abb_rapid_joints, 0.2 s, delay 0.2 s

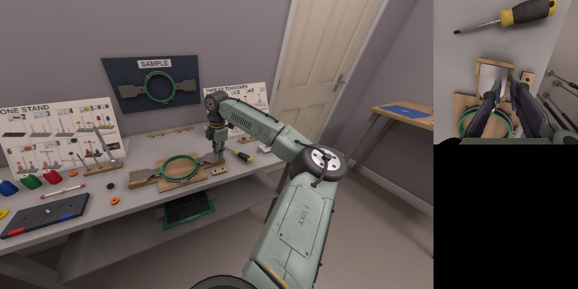R joints 40 100 -79 92 101 -101 -76, 756 65 53, 0 0 -100, -77 -64 0, 16. Torso joints 596. Base. Camera 243 10 481, 80 9 -59, 11 -99 0
MoveAbsJ [39.8,100.4,-78.9,91.6,100.7,-100.5,-75.7], vmax, fine, tool0;
g_MoveTo 16.4;
Set_torso [595.9];
Set_base [0.0,0.0,0.0];

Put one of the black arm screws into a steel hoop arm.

MoveAbsJ [39.6,100.3,-79.1,91.3,100.6,-100.5,-75.8], vmax, fine, tool0;
Set_base [-52.8,-26.2,-0.2];
